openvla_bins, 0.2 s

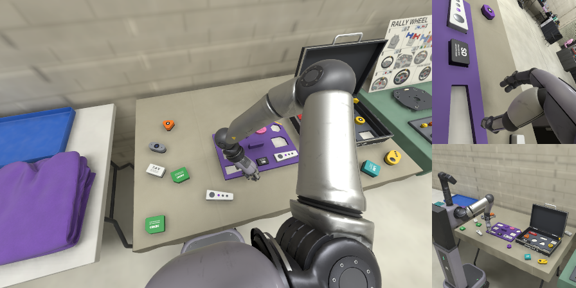R 118 112 653, 1 53 85, 84 46 -30, 59, tips 12 4 104, 20 75 105, 5 75 105, -8 33 56. Base. Head -14 57. Camera 664, 0 -54 -84

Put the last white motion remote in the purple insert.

107 141 119 127 155 170 186 128 128 128 128 128 128 128 128 128 128 128 128 128 128 128 128 128
